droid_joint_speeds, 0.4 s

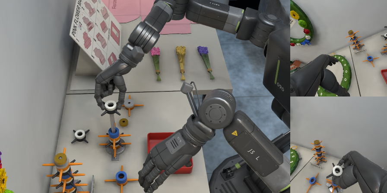R joints 111 41 -87 91 70 -64 86, 650 -138 206, 18 47 -87, 94 -35 0, 19, tips 15 22 124, 16 67 125, 7 45 63, -10 42 56, -22 42 51. L joints 102 31 -61 89 61 -99 49, 600 146 239, 0 0 -100, -100 0 0, 96, tips 15 12 123, 21 -106 124, 4 -106 125, -13 -107 122, -28 -104 102. Torso joints 184. Camera 811 560 973, -25 -65 -72, -93 37 -1

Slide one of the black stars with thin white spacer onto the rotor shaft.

[-0.16, 0.04, -0.04, 0.09, -0.18, 0.11, 0.11, 0.96, 0.000, 0.000, 0.000, 0.000, 0.000, 0.000, 0.000, 0.000, 0.000, 0.000, 0.000, 0.000, 0.000, 0.000, 0.000, 0.00, 0.00, 0.00, 0.00, 0.00, 0.00, 0.00, 0.00, 0.000, 0.000, 0.000, 0.000, 0.000, 0.000, 0.000, 0.000, 0.000, 0.000, 0.000, 0.000, 0.000, 0.000, 0.000, 0.000]
